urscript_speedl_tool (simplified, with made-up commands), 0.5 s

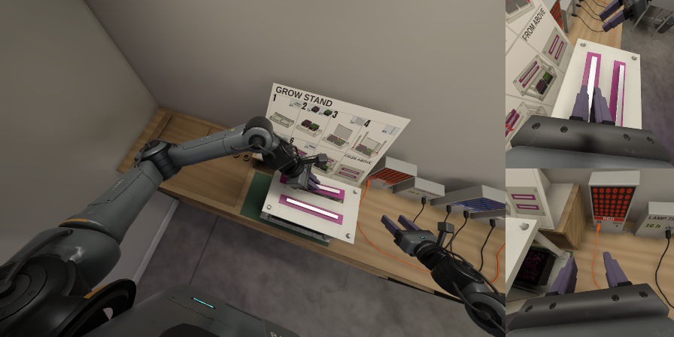R 497 649 58, 0 71 71, 100 0 0, 50. L 210 581 168, 68 71 -20, -28 0 -96, 11. Base. Head 20 69. Camera 854, 0 93 36, 100 0 0

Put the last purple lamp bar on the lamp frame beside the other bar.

right: speedl(in_tool([0.000, 0.000, 0.000, 0.00, 0.00, 0.00]), a=5)
right: rq_move(120)
left: speedl(in_tool([0.022, 0.001, 0.033, -0.08, -0.01, 0.10]), a=5)
left: rq_move(255)
set_base([0.000, 0.000, 0.000])
set_head([0.00, 0.00])
